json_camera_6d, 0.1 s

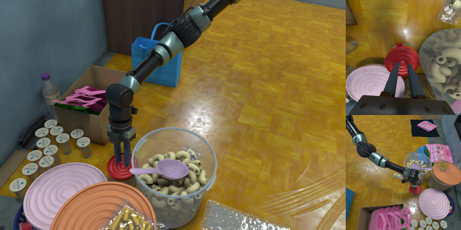R -166 152 820, -7 85 53, 90 28 -33, 23. Camera 800, 7 -72 -69
{"arm": {"position": [-0.166, 0.152, 0.820], "rotation": [0.426, -0.453, 0.783, 0.903, 0.275, -0.331], "gripper": 0.023}}

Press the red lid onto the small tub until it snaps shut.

{"arm": {"position": [-0.167, 0.153, 0.820], "rotation": [0.425, -0.453, 0.784, 0.903, 0.275, -0.331], "gripper": 0.023}}
